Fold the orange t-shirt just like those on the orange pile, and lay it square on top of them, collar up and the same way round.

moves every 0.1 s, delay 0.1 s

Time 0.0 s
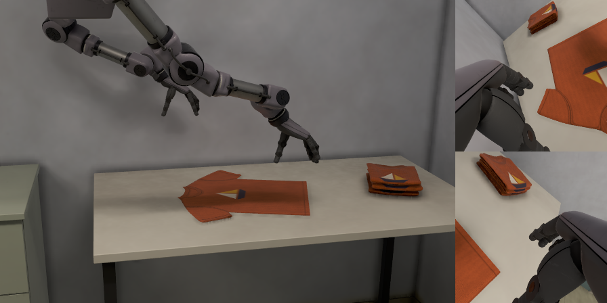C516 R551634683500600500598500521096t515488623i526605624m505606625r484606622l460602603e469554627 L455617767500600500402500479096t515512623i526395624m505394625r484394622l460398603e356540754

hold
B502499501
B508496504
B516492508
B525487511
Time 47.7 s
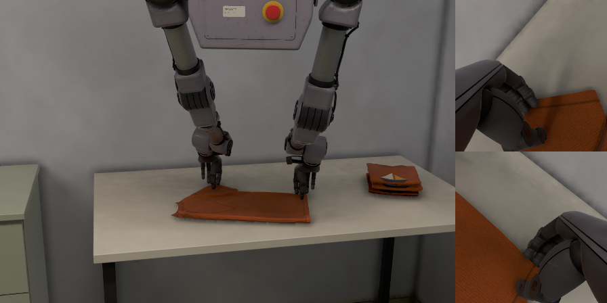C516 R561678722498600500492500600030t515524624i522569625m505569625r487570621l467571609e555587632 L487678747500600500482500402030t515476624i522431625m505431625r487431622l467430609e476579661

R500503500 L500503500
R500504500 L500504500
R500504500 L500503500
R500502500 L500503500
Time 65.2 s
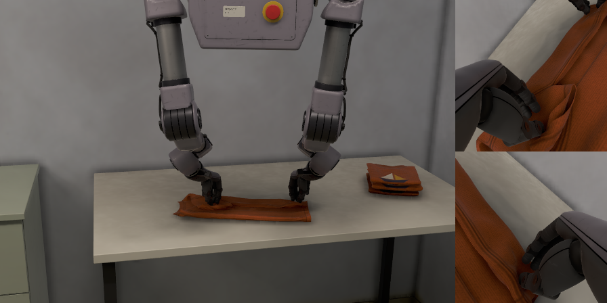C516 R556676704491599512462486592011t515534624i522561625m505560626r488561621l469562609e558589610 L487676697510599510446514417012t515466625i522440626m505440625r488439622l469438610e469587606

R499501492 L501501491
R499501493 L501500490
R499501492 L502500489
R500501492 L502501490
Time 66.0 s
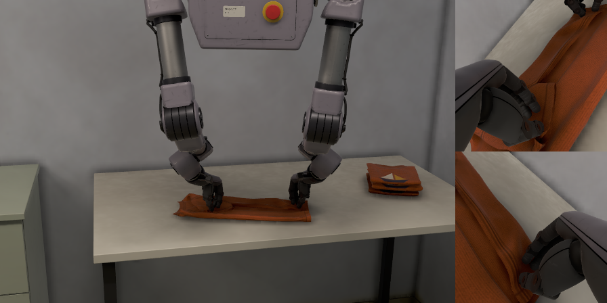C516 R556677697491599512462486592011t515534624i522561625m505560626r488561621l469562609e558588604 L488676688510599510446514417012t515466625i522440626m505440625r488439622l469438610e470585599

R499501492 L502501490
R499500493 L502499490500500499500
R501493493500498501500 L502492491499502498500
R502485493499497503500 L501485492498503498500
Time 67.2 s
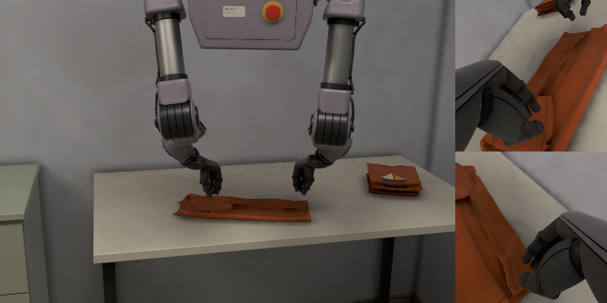C516 R559662691487599506451489587011t515534624i522561625m505560626r488561621l469562609e562587595 L486661682514599503436511424012t515466625i522440626m505440625r488439622l469438610e468582591

R512481503498495501500 L488482509498505500500
R512482503498495500500 L487483510498505500500
R507489502499497500500 L492490507
L497496502500501500500
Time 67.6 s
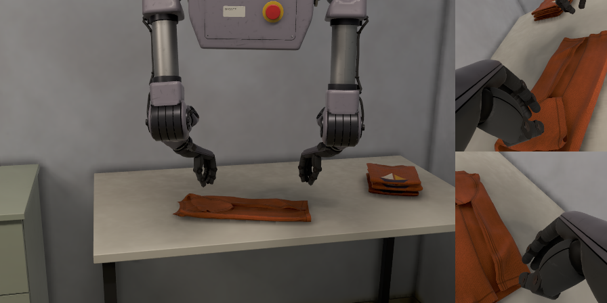C516 R563654691487599502445491583011t515534624i522561625m505560626r488561621l469562609e568587596 L481653686513599499431509429012t515466625i522440626m505440625r488439622l469438610e462584594

L500500499
hold
hold
hold
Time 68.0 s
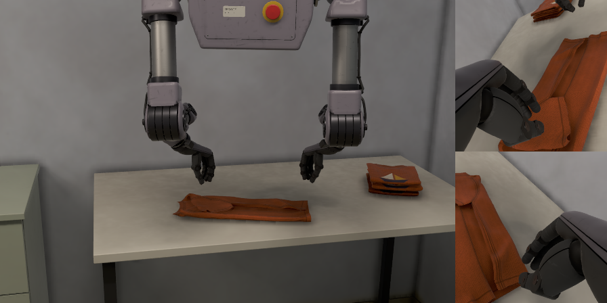C516 R564653691486599501444491582011t515534624i522561625m505560626r488561621l469562609e569587596 L480653686513599499430509429012t515466625i522440626m505440625r488439622l469438610e460584595

B500501498
B500504494
B500508487
B500512480
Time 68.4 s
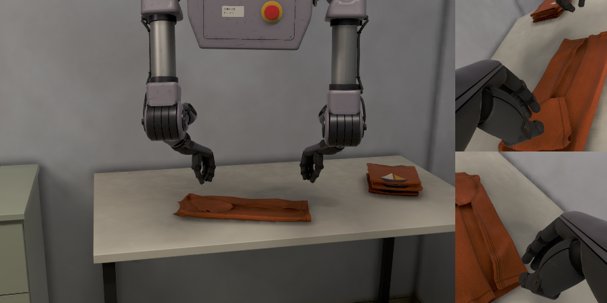C516 R564653691486599502445491583011t515534624i522561625m505560626r488561621l469562609e568587596 L481653687513599499429509430012t515466625i522440626m505440625r488439622l469438610e460584595

B501516473
B502519466
B502523458
B502527453
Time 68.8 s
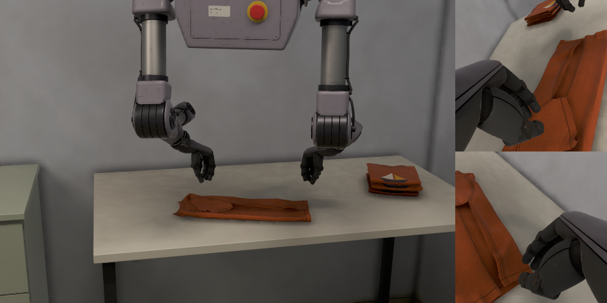C516 R564653687487599503453491588011t515534624i522561625m505560626r488561621l469562609e561587593 L480653690513599498423509436012t515466625i522440626m505440625r488439622l469438610e453584600

B503530448
B504533442
B504536437
R500500500 B504539433
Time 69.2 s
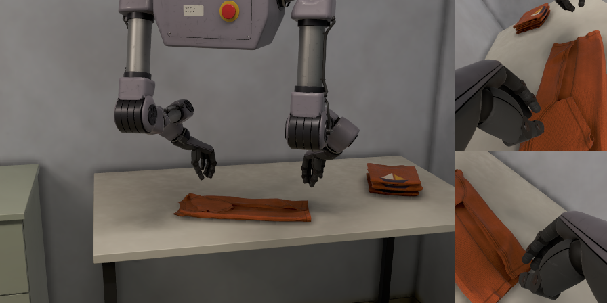C516 R563653681487599505467491594011t515534624i522561625m505560626r488561621l469562609e546587588 L481653697513599496414509450012t515466625i522440626m505440625r488439622l469438610e440584612

B504542427
B505542425
B506544422
B506546420
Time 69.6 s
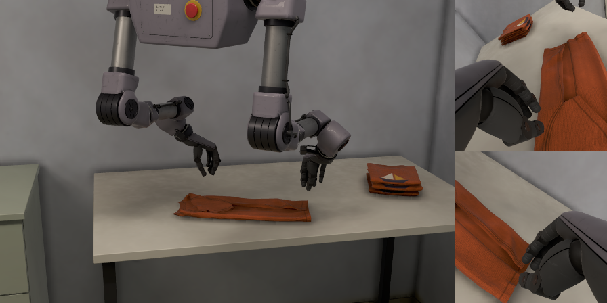C516 R559653672488599508488491599011t515534624i522561625m505560626r488561621l469562609e523587585 L483653706511599493405508469012t515466625i522440626m505440625r488439622l469438610e425584631

B506548416
B506549414
B506549414
B506549414
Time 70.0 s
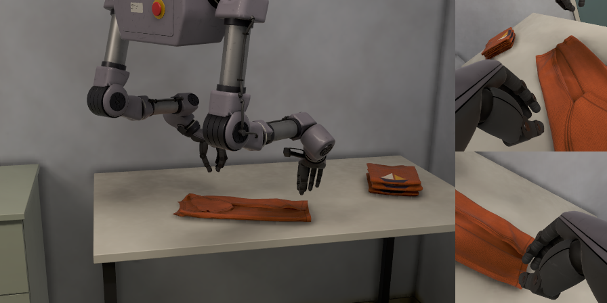C516 R554653664491599510513491599011t515534624i522561625m505560626r488561621l469562609e498587588 L488653716509599490401509494012t515466625i522440626m505440625r488439622l469438610e413584657

B506548415
B506548415
B506547418
B506547418
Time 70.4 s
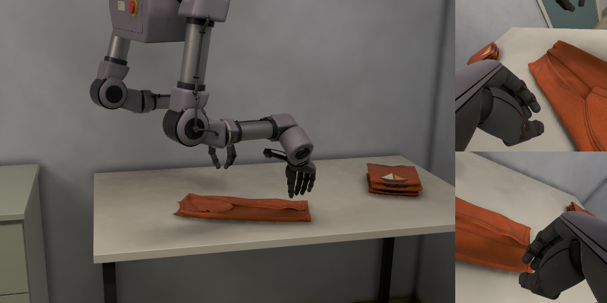C516 R546653657494599512538491592011t515534624i522561625m505560626r488561621l469562609e472587598 L495653724506599488402508519012t515466625i522440626m505440625r488439622l469438610e408584686

B506545420
B505543424
B504540429
B504539432
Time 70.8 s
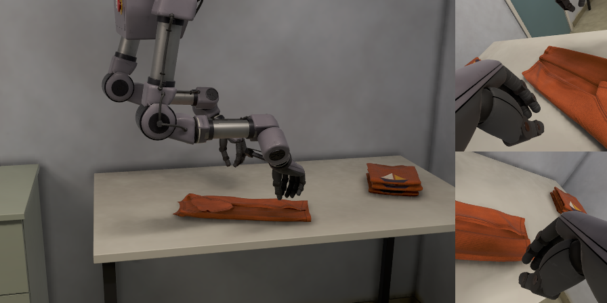C516 R538652653497599513558491581011t515534624i522561625m505560626r488561621l469562609e452587613 L504653729504599487409509541012t515466625i522440626m505440625r488439622l469438610e410584713

B504536437
B504533442
B503531446
B502527452
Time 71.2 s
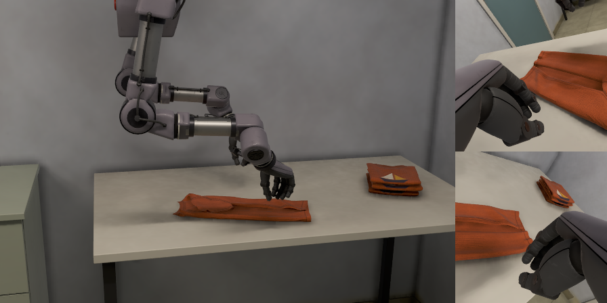C516 R530653651499599514572491569011t515534624i522561625m505560626r488561621l469562609e439587628 L511653732501599487418509557012t515466625i522440626m505440625r488439622l469438610e416584734

B502523460
B502520466
B501516472
B500512479
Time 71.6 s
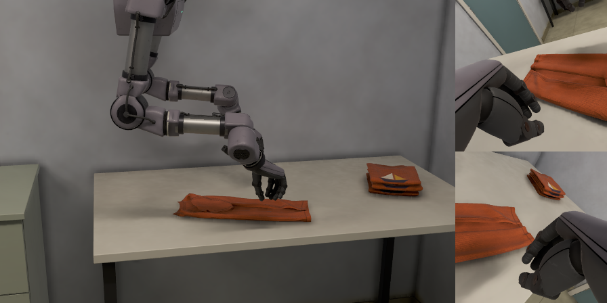C516 R526653650501599514579491560011t515534624i522561625m505560626r488561621l469562609e431587639 L516653734500599487425509566012t515466625i522440626m505440625r488439622l469438610e423584747

B500508486
B500504493
hold
hold
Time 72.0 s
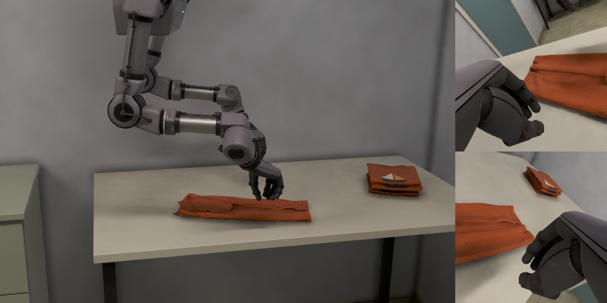C516 R524653650501599514581491557011t515534624i522561625m505560626r488561621l469562609e429587643 L517653734499599487428509569012t515466625i522440626m505440625r488439622l469438610e425584752

hold
hold
R504499503500498499500t500497500i500502500m500503499r500503500l499502500 L506499499500502499500t500502500i500499500m500499500r500499500l500499500
R507499505501495498500t500493500i501506500m500506499r499506500l499506500 L513499497499505498500t500505500i500495500m500495500r500496500l499495500
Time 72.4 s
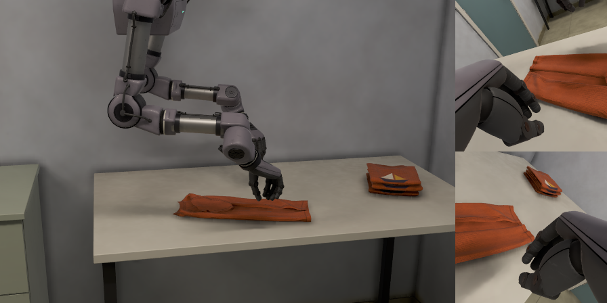C516 R524653650501599514581491558011t515534624i522561625m505560626r488561621l469562609e429587643 L517653733499599487428509569012t515466625i522440626m505440625r488439622l469438610e425584752

R511498507501493496500t500492500i501507500m500508500r499508500l498507500 L519498497499506497500t500508500i501492500m500492500r499492500l499494500
R512498507501493496500 L520498496499507497500l499494500
R512499509501492496500 L521498495498508497500
R515499510501491495500i500501500 L524499494498508496500
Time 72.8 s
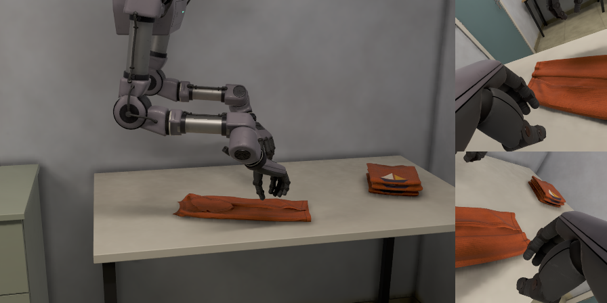C516 R529652653505599515575486565026t515526624i522568625m505568625r487569621l467569609e433588643 L525652732502599485435513575026t515474625i522432626m505432625r487432622l468432610e432586753

R516499510501490495500 L525499493498509496500
R516499510501490495500 L524499491498510496500
R517499510502490495500 L525499491498510496500
R518499511502489495500 L526499491498510495500
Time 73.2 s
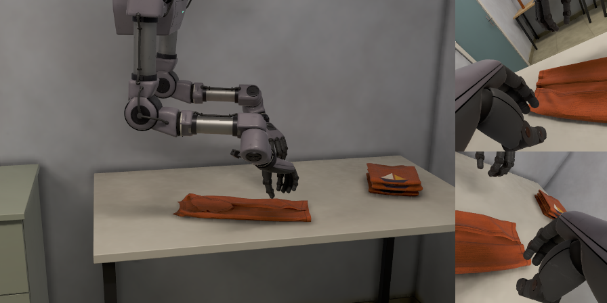C516 R536652658510598517563480575027t514526624i522568625m505568625r487569621l467569609e440589644 L535651728505598482447518583028t515474625i522432626m505432625r487431622l467431610e443589754

R519500510501488496500 L526500489498510495500
R519500510501489497500 L525500489499510495500
R519500510501489498500 L524500488499512497500
R519501510501488499500 L523501488499513499500
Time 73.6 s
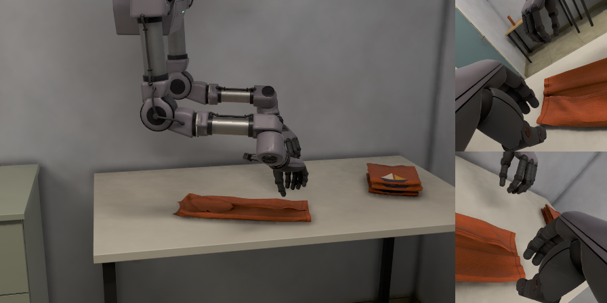C516 R544652662512597521549476584027t515526624i522568625m505568625r487569621l467569609e451589643 L546652724509597478462523589028t515474625i522432626m505432625r487431622l467431610e456589754

R520501510501488500500 L523501487499513500500
R519502509500489500500 L521502487499513500500
R518502508500490500500 L519502486499513500500
R517502508500490500500 L518502487500512500500
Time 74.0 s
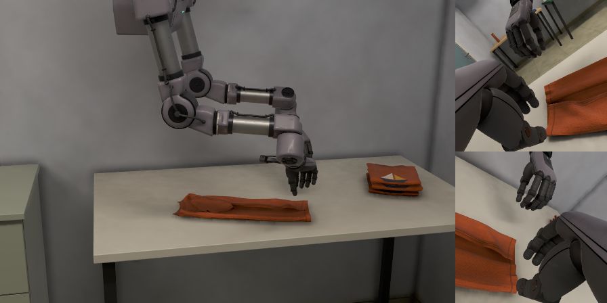C516 R552652666509597524533475591027t515525624i522568625m505568625r487569621l467569609e465588644 L555652718505597475480525595028t515474625i522432626m505432625r487431622l467431610e473587752

R516502507500491500500 L517503487500511500500
R515503507501492500500 L515503488500510500500
R513503506501493500500 L513502489499509500500
R510502504500494500500 L510502491499507500500
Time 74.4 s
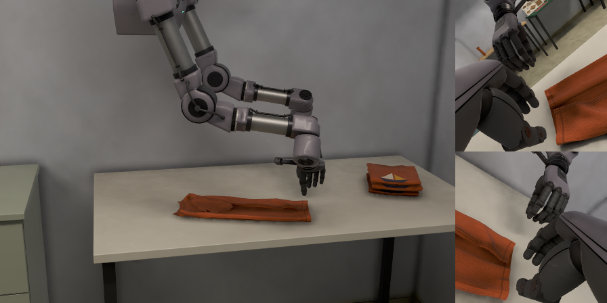C516 R558653669506597526521474594027t515526624i522568625m505568625r487569621l467569609e479584645 L562653712501597475495525597028t515474625i522432626m505432625r487431622l467431610e488582748

R506501502 L505501495500504500500
R502500501500499500500
hold
R500500500 L500500500
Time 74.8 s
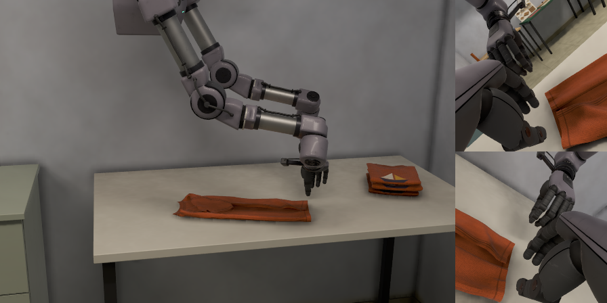C516 R560654670505597526517474595027t515525624i522568625m505568625r487569621l467569609e485581645 L564654710500597474500526597028t515474625i522432626m505432625r487431622l467431610e496579747

R500501500 L501500500
R500505500e500505500 L500505500e500505500
R500513500e500513500 L500514500e499514500
R500521500e501520500 L500521500e500521500
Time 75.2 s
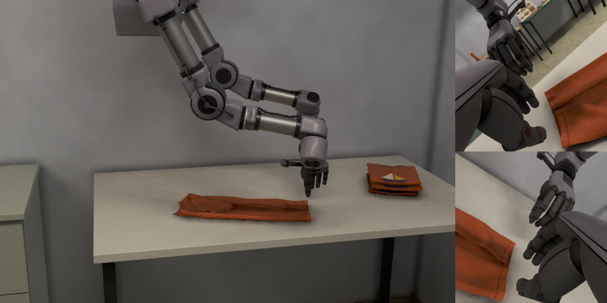C516 R560655670505597526517474595027t515526624i522568625m505568625r487569621l467569609e485581645 L564655710500597474500526597028t515474625i522432626m505432625r487431622l467431610e496579747

R500524500e501522500 L500523500e500522500
R500522500e501521500 L500522500e500522500
R500517500e499521500 L500518500e498521500
R500509500e498513500 L500509500e498513500
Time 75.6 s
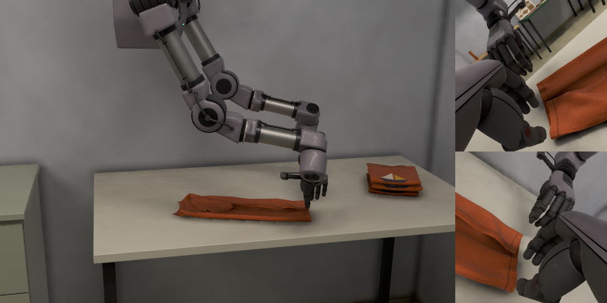C516 R560665670505597526517474595027t515525624i522568625m505568625r487569621l467569609e485590645 L564665710500597474500526597028t515474625i522432626m505432625r487431622l467431610e496588747

R500502500 L500502500
hold
hold
hold
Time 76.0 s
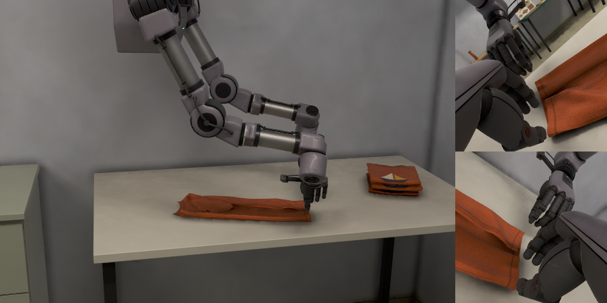C516 R560666670505597526517474595027t515525624i522568625m505568625r487569621l467569609e485594645 L564666710500597474500526597028t515474625i522432626m505432625r487431622l467431610e495592747

R500504501499500500500 L500504500501500500500
R500507501498500500500 L499507500
R500510502498499501500 L498509499502500500500
R499511502498499501500 L498511499503500499500
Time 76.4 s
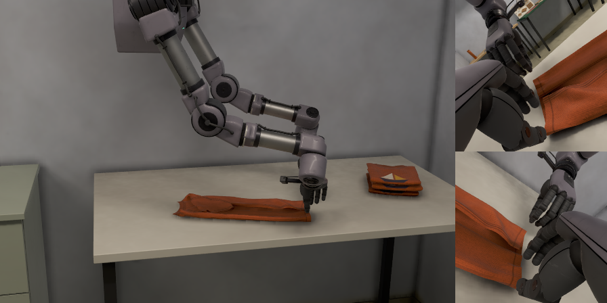C516 R560668671505597524517476595027t515525624i522568625m505568625r487569621l467569609e485593645 L564668710500597475500525597028t515474625i522432626m505432625r487431622l467431610e496591747

R500512502497500500500 L499513498503500499500
R500513503497500500500 L499513499503500500500
R500512504497500501500 L499512499503500500500
R501511503497500501500 L499511499
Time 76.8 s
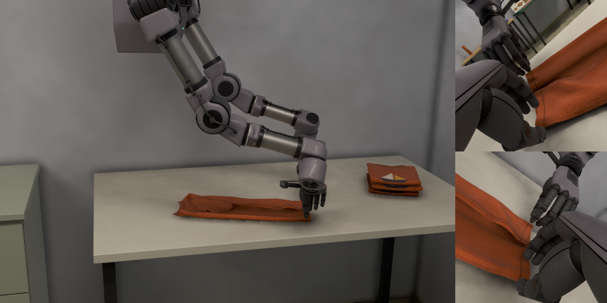C516 R560674672503598520517479596027t515525624i522568625m505568625r487569621l467569609e489592647 L563674710500598480500520598028t515474625i522432626m505432625r487431622l467431610e498590745

R499511502497500500500 L498510499502500500500
R499509502 L499509500502500500500
R500505501499500500500
hold
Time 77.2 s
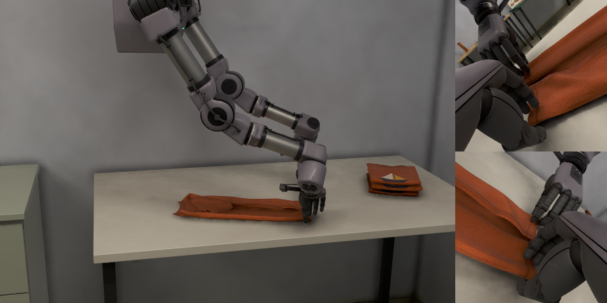C516 R560678672503598517517482597027t515525624i522568625m505568625r487569621l467569609e492590648 L563678710500598482501518598028t515474625i522432626m505432625r487431622l467431610e501588744

hold
hold
hold
R500501500 L500501500
L500502499
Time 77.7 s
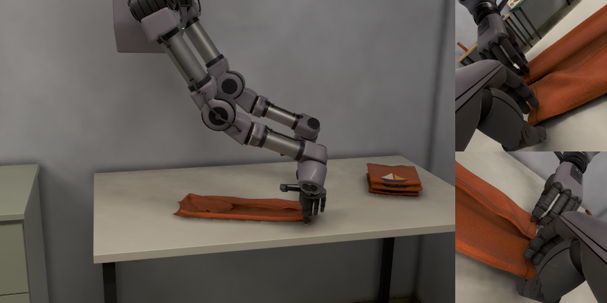C516 R560678672503599517517483597027t515525624i522568625m505568625r487569621l467569609e492590648 L563678710500598482501518598028t515474625i522432626m505432625r487431622l467431610e501588744

R500502500 L500502499
R500502500 L500502499
R500502500 L500502500
R500502500 L500502500
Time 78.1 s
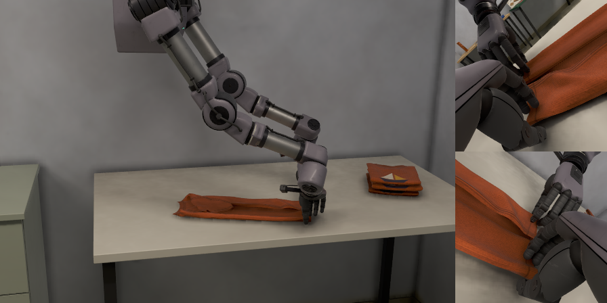C516 R560678672503599517517483597027t515525624i522568625m505568625r487569621l467569609e493589648 L563678710500598482500518598028t515474625i522432626m505432625r487431622l467431610e502587744

R500502500
hold
Rt500499501
R499502501 Lt499501499
Lt498501499
hold
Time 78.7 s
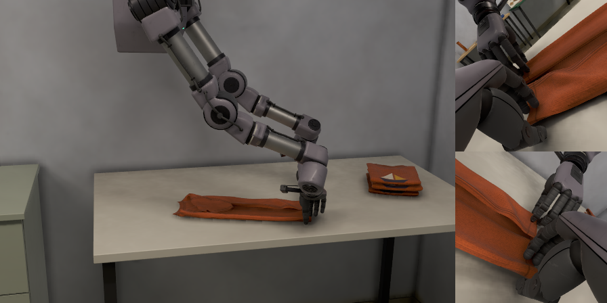C516 R560679672503599517517483597027t516526624i522568625m505568625r487569621l467569609e493589648 L563679710500598483500517598028t516474624i522432626m505432625r487431622l467431610e503587744

Rt499501500i500499500m500498500r500499500l500499500 Lt499499500i500503500m500502500r500503500l501503500
Rt499505500i500496500m500495500r500496500l501495500 Lt500497501i499506500m500505500r501506500l501506500
R499502501m500495500
R499501501i500496500m500494500r500496500l501496500 Lt500496501i499506500m500505500r501506499l501506500
Rt500504500i500496500m500494500r500496500l501496500 Lt500495500i499506500m500505500r501506499l501506500
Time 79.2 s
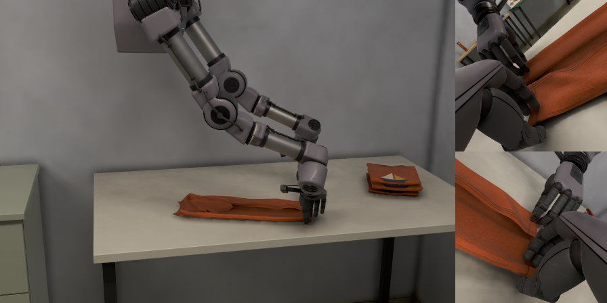C516 R560679672503599516517483597021t515529624i522565625m505565626r488566621l468565609e493589648 L563679710500598482501518598022t515473624i522436626m505436625r488436622l468436610e503587744

Rt500504500i500496500m500494500r500496500l501496500 Lt500495500i499506500m500505500r501506500l501507500
R499501500t500504500i500496500m500494500r500496500l501496500 Lt500494500i499507500m500505500r500505500l501507499
R499502500t500505500i500495500m500494500r500495500l501496500 Lt500494500i499507500m500505500r500505500l501507499
Rt500505500i500495500m500494499l501496500 L499502500t500494500i499507500m500505500r500505500l501506500
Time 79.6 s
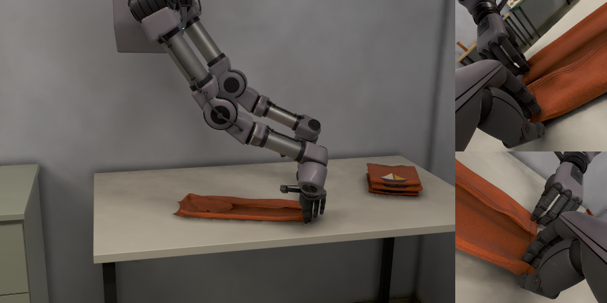C516 R560679673503599517517483597011t515533625i522561625m505558626r488562621l469561609e493589648 L563679710500598482501518598011t515468625i521443626m505441625r488443622l470444610e503587744

Rt500505500i500495500m500493499r500495500l501496500 Lt500494499i499508498m500506499r500505500
Rt500505500i500495500m500493499r500495500l501496500 Lt500493500m500506500r500505500l501504500
Rt500506500i499495500r500495500l501495500 Lm500506500r500505500
Rt500507499i499494499m500499499r500495500l501495500 Lt500498500i500501500m500506500r500505500
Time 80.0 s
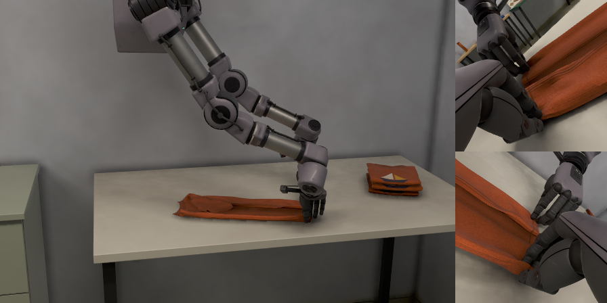C516 R560679673503598517517483597002t515537625i521556626m505553626r488556622l470556609e494589648 L563679709500598482501518598000t515464625i521451625m505446626r489448622l471450610e503587744

Rt500507499i499493499r500495500l501495500 Lt501490497i500504499m500503498
Rt500504499i499493499r500495500l501495500 Lt502478492i499509496m500506496
Rt501515495i499492497m500494498r500495500 Lt504467486i499516493m500509495
Rt503527489i499486494m500490497 Lt505465483i498519491m500510495
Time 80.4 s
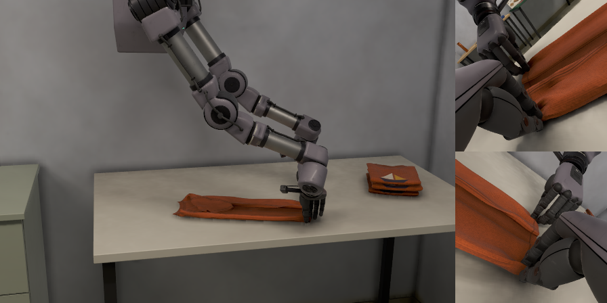C516 R560679673503598517517483597001t515538626i521553626m505554626r489550622l471550609e494589648 L563679709500598482501518598000t514461625i521451625m505449626r489453622l472451609e503587744

Rt504536482i499482491m500488495
Lt507473486
Lt507473486
L499502500
